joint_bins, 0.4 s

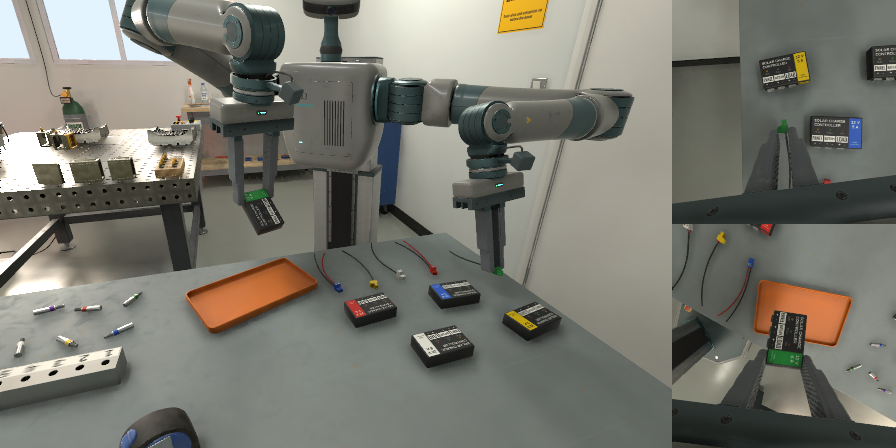R joints 113 1 -105 79 -63 91 10, 577 61 190, -8 -15 -99, 89 -45 0, 49. L joints 85 83 -86 132 74 -93 93, 440 490 63, 14 21 -97, 71 -70 -5, 14. Torso joints 668. Camera 1085 414 395, -86 -32 -40, -36 93 1

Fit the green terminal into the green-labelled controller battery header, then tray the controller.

128 128 128 129 128 128 129 78 139 86 120 127 117 97 114 1 128
